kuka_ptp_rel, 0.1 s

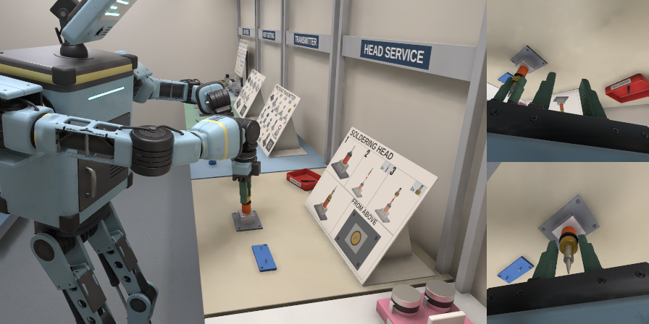R joints 89 -5 -88 61 -102 87 -113, 488 72 88, 0 -1 -100, 2 100 -1, 33. L joints 64 68 -59 129 -113 70 -148, 417 259 147, 38 -26 -89, 44 89 -7, 38. Torso joints 505. Base. Camera 741 -915 592, -24 90 -36, 97 24 -3

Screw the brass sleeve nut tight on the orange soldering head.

R: PTP_REL {A1 0.46, A2 0.24, A3 -0.70, A4 0.66, A5 0.42, A6 -0.50, A7 -11.19}
